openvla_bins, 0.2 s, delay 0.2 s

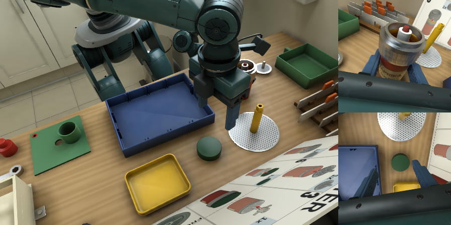R 98 -1 511, 11 66 74, 59 56 -58, 72. L 202 -72 650, 74 63 -24, -66 61 -44, 50. Camera 496, -10 -66 -75

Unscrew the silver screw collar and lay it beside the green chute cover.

146 97 141 130 136 138 167 128 128 128 128 128 128 88
